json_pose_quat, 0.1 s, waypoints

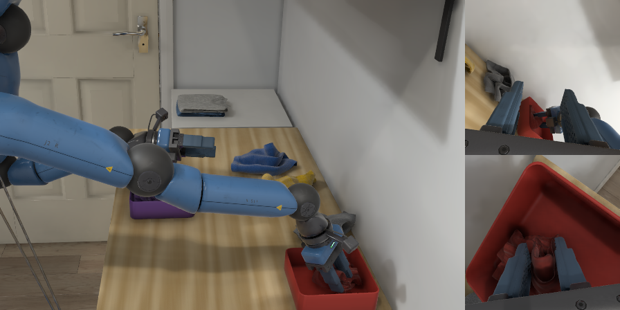R 810 -142 813, 47 0 -88, -62 -72 -33, 32. L 543 147 1000, 98 -18 0, -12 -69 71, 48. Base. Camera 441 -1132 1590, 11 90 -43, 99 -11 3
{"right": {"position": [0.810, -0.142, 0.813], "rotation": [0.091, -0.900, 0.365, -0.222], "gripper": 0.032}, "left": {"position": [0.543, 0.147, 1.000], "rotation": [0.328, 0.675, 0.214, 0.625], "gripper": 0.048}, "base": [0.000, 0.000, 0.000]}

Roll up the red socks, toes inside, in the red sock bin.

{"right": {"position": [0.812, -0.139, 0.813], "rotation": [0.091, -0.900, 0.363, -0.224], "gripper": 0.023}, "left": {"position": [0.543, 0.147, 1.001]}, "base": [-0.001, 0.000, 0.000]}
